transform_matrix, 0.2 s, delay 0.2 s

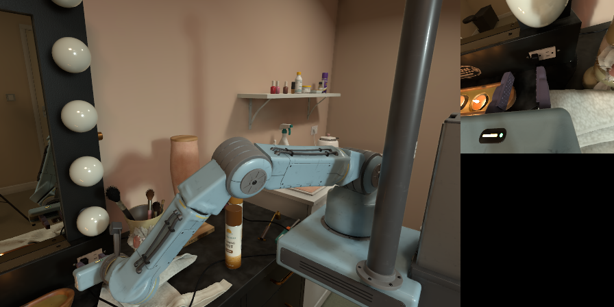R 500 555 127, 98 0 -20, -1 -100 -3, 40. Base. Camera -148 768 555, 65 -72 -24, -74 -67 1
matrix: 0.202 -0.005 0.979 0.500 -0.028 -1.000 0.000 0.555 0.979 -0.028 -0.202 0.127; gripper: 0.040
base: 0.000 0.000 0.000

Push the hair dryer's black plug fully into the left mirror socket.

matrix: 0.202 -0.009 0.979 0.496 -0.028 -1.000 -0.003 0.555 0.979 -0.027 -0.202 0.130
